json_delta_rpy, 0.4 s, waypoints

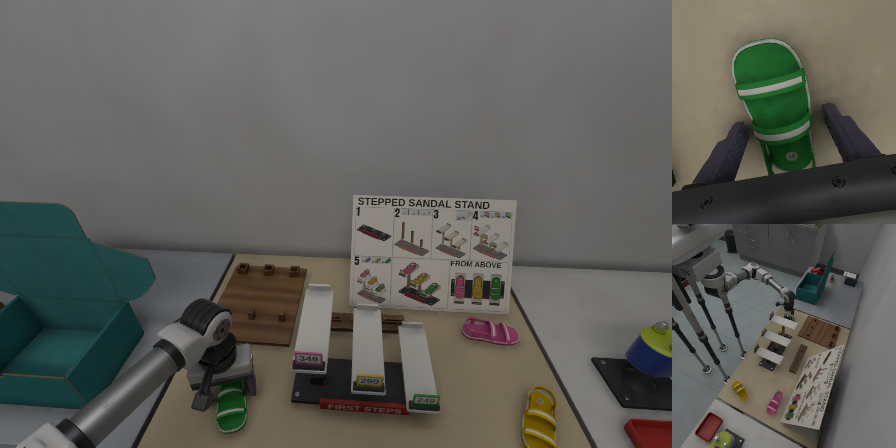R 610 223 13, 0 0 -100, -25 97 0, 76. Base. Camera 259 1 671, 83 1 -56, 2 -100 0

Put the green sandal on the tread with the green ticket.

{"arm": {"position": {"x": -0.6, "y": -0.7, "z": 0.7}, "rotation": {"roll": -0.5, "pitch": 0.4, "yaw": 0.5}, "grip": 0.40}, "base": {"forward": -0.3, "left": -0.1, "turn_left": 0.0}}
